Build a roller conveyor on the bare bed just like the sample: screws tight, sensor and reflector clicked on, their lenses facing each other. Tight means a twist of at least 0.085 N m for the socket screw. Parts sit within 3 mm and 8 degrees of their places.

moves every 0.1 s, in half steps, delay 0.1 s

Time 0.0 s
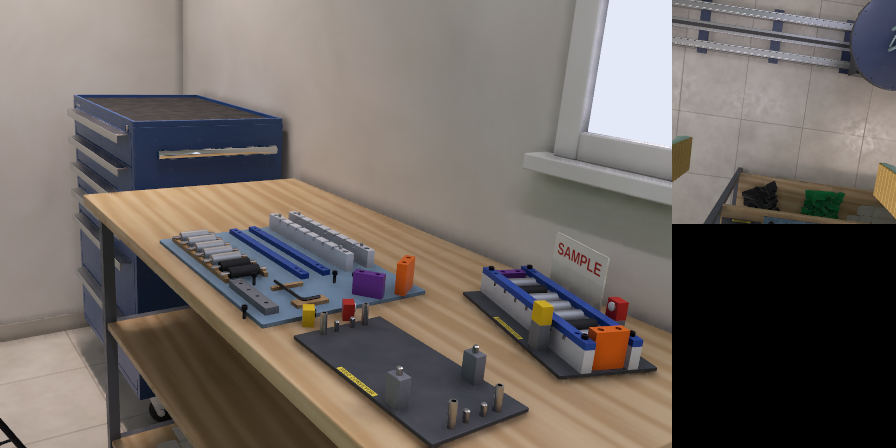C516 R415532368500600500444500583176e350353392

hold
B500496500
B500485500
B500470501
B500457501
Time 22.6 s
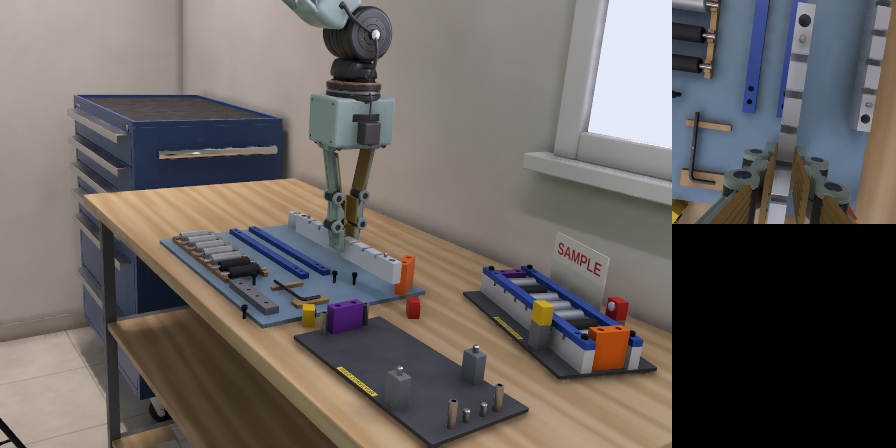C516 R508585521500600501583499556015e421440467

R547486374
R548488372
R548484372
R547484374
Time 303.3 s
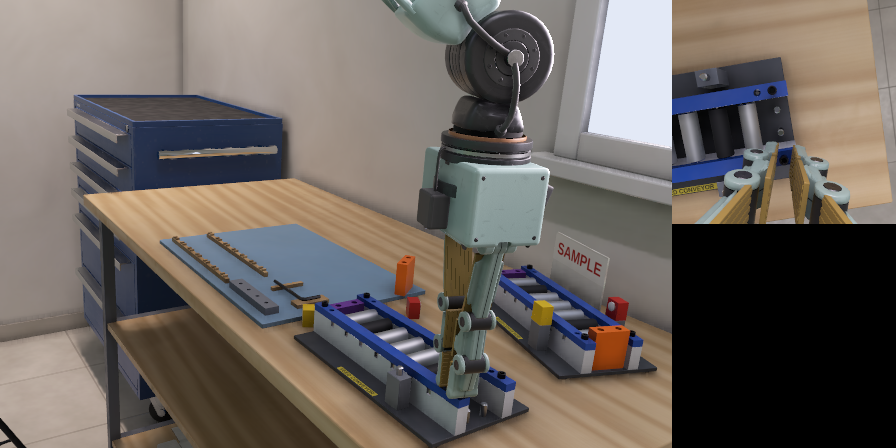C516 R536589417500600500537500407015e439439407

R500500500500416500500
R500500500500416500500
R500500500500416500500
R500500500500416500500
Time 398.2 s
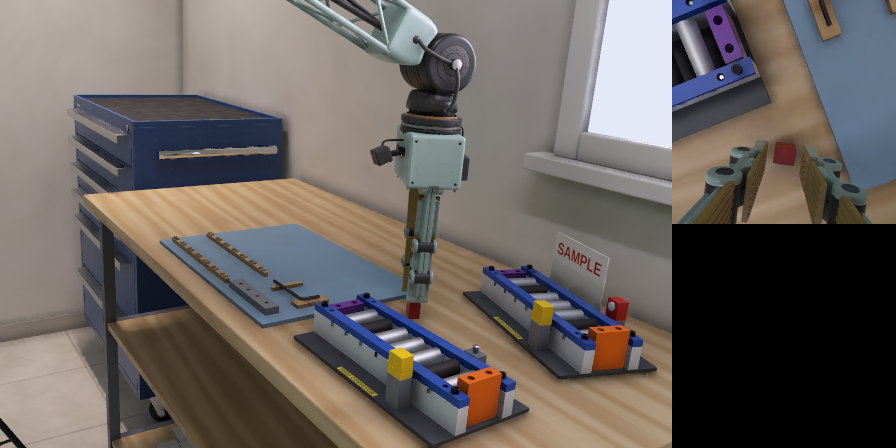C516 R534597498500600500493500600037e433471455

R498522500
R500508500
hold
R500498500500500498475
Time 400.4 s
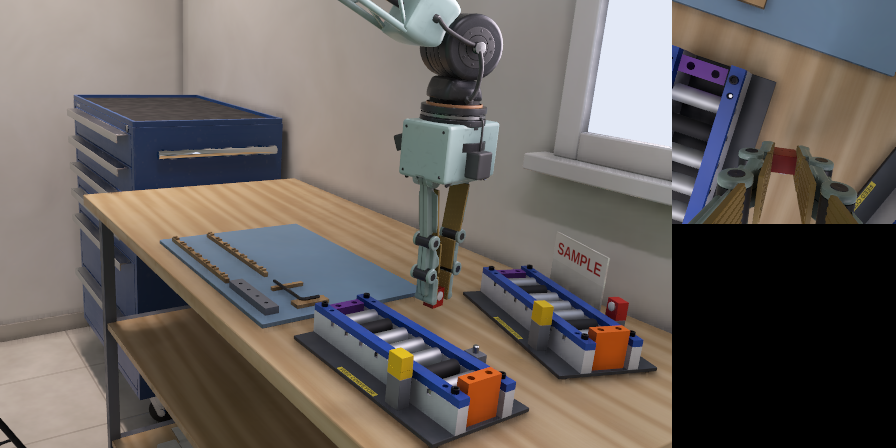C516 R539587477500600501582499557023e436457442

R519482432498590501500
R516482434498590501500
R516484434498592500500
R516482434498592500500
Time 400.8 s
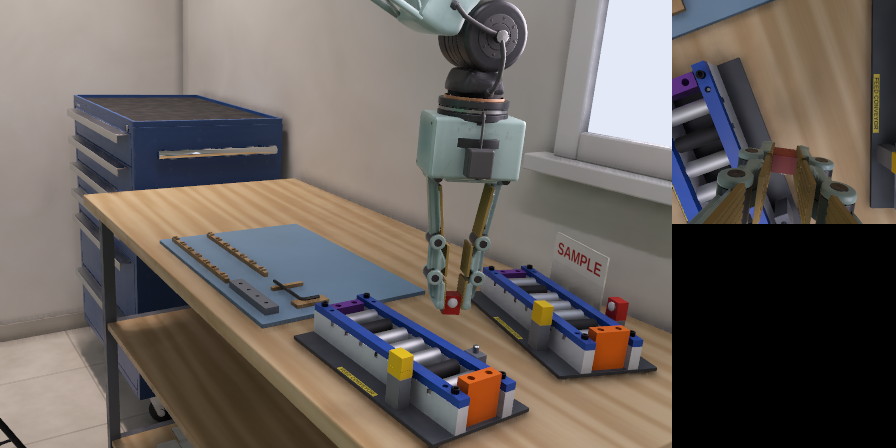C516 R543584465500600500600500501023e437455436

R516482434498590500500
R516484436498588500500
R514484442498582500500
R512496451498566500500
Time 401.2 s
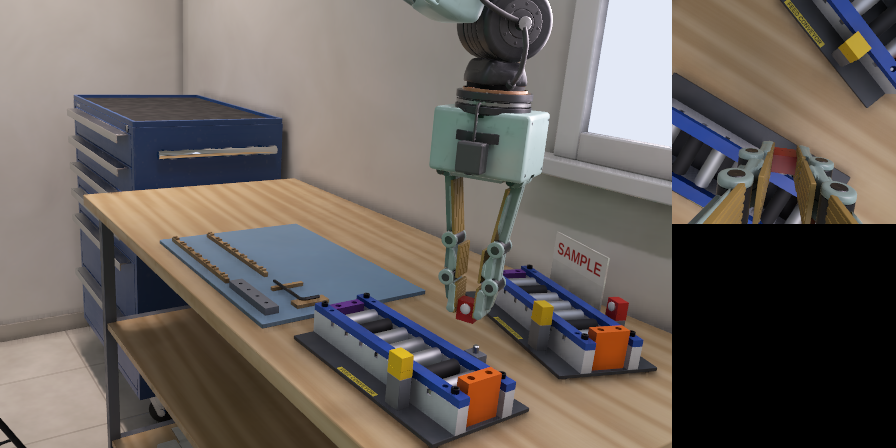C516 R546580449500600500575500434023e439451426

R509510463500550500500
R505522479500530500500
R502524490498514500500
R500518498
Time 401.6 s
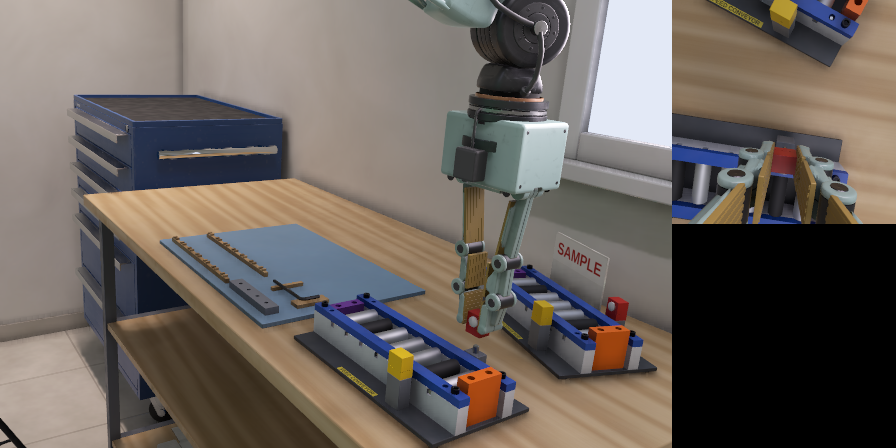C516 R548583444500600500556500417023e440453423

hold
hold
hold
R500506498
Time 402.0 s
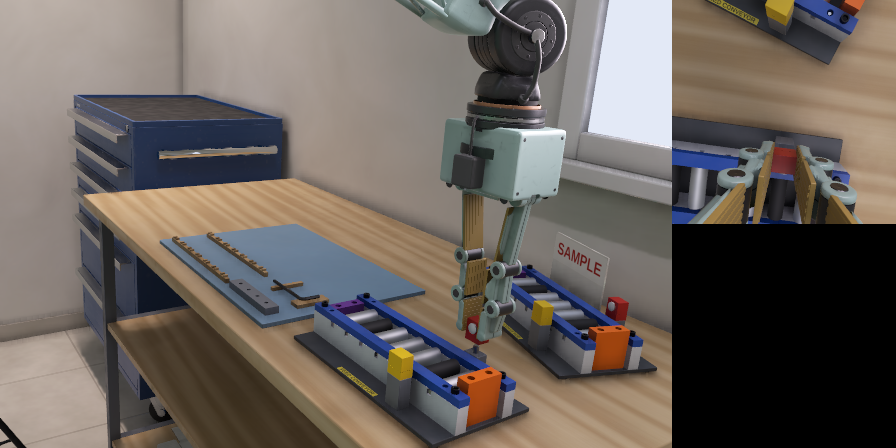C516 R548584444500600499556499417023e441455424

R502510499
R502512500
R500510500
R500510500
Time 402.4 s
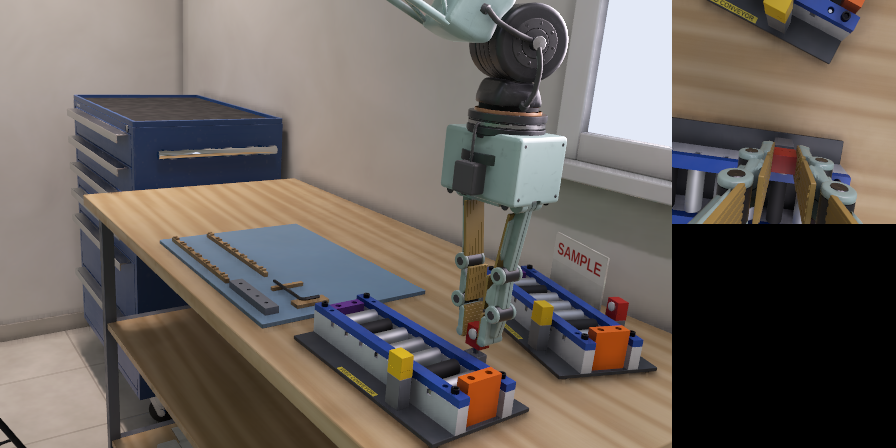C516 R548586444500600499556499417023e441457423

R500512500
hold
R500504498500502500500
hold
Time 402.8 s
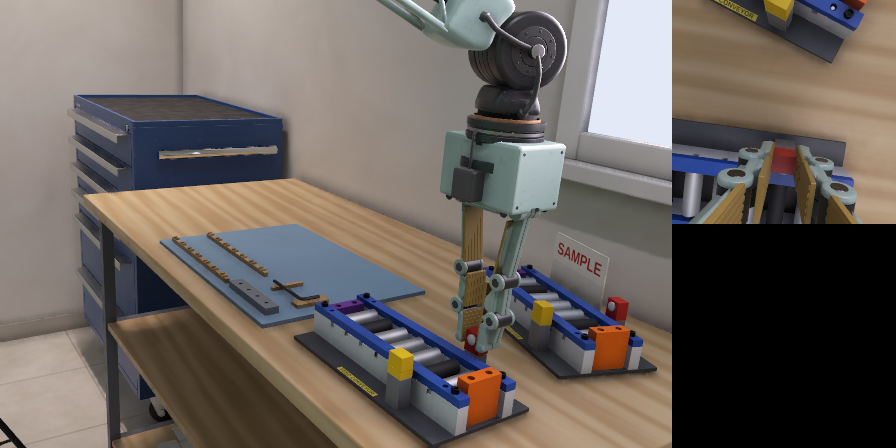C516 R548588444500600500555500417023e441458423

R500500500500500500500
R500500500
R500506500
R500514500
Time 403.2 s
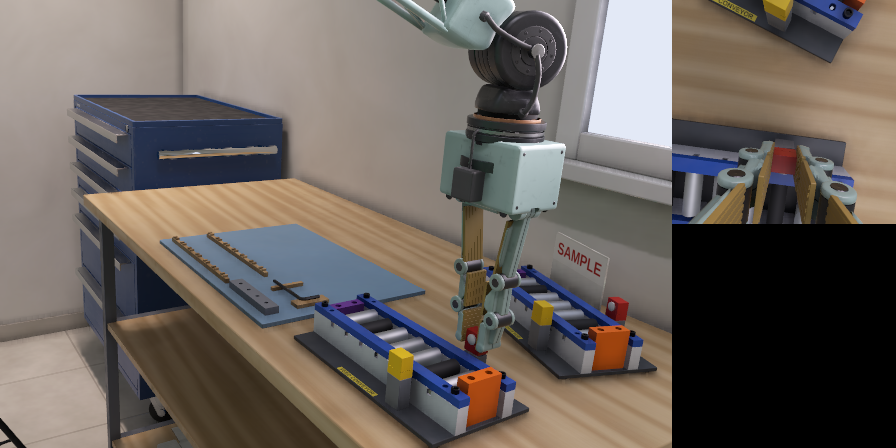C516 R548588444500600500555500417023e441458423

R500520500
R500524500
R500526500
hold
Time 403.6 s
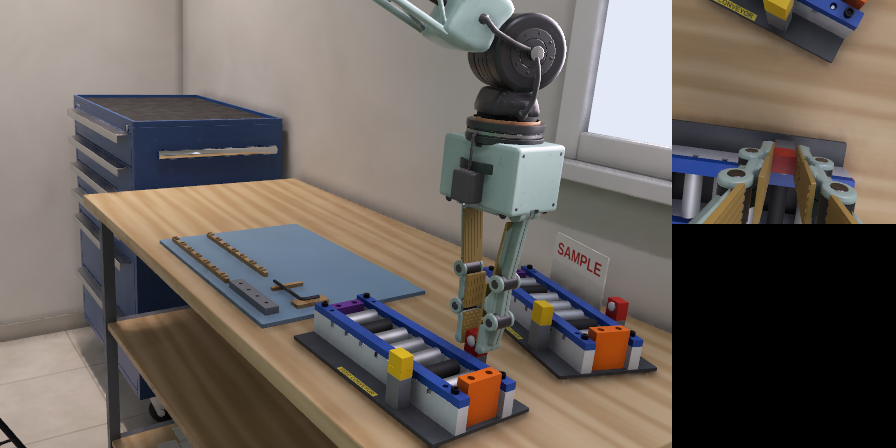C516 R548589444500600499555499417023e441459424

hold
R500516498
R500508498
R500502498
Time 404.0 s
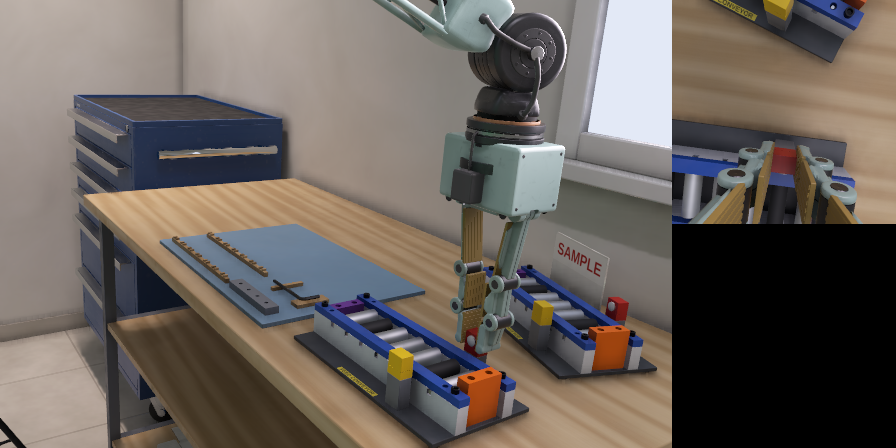C516 R548589444500600500555500417023e441458423

R500496500
hold
hold
R500500500
hold
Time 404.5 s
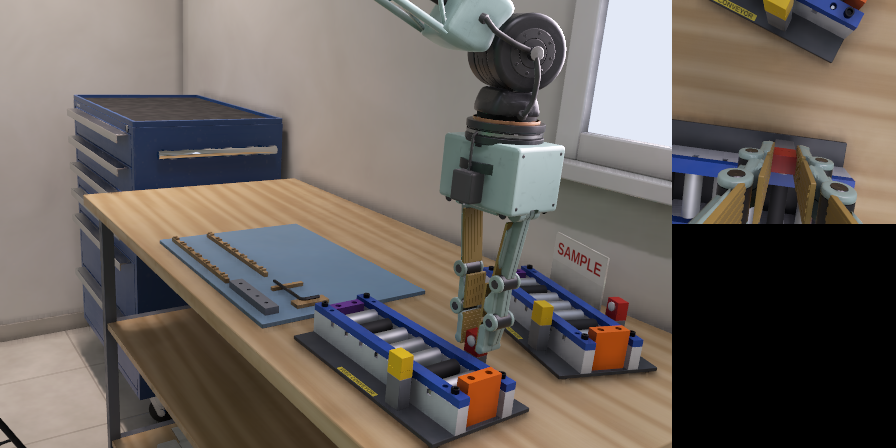C516 R548589444500600499555500417023e441458423

hold
hold
R500500500500500500511
hold
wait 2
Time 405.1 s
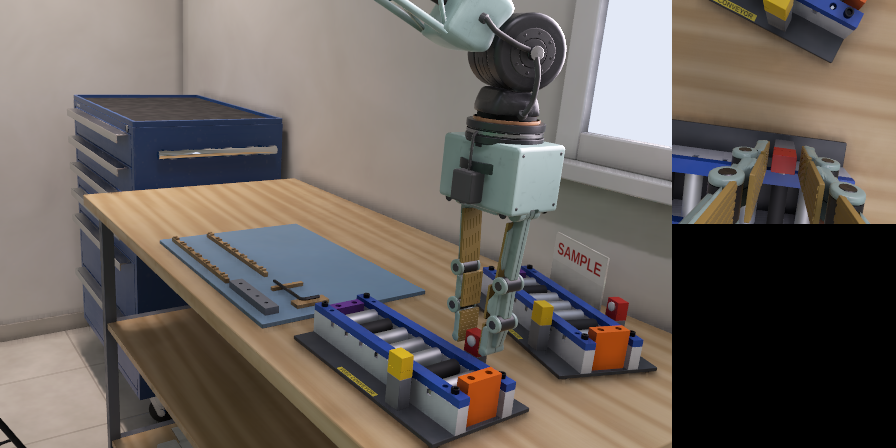C516 R548589444500600499555500417034e441458423

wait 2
R500480498
R500458498
R504426501
R507408506500500502540
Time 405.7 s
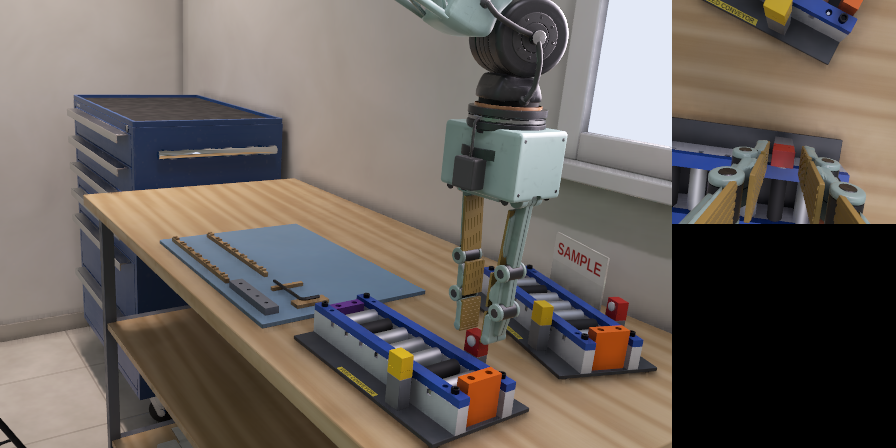C516 R548583444500600500555500417034e441455423

R512396509500500502540
R518394513500500502540
R518406513500500502540
R516422512500500502540
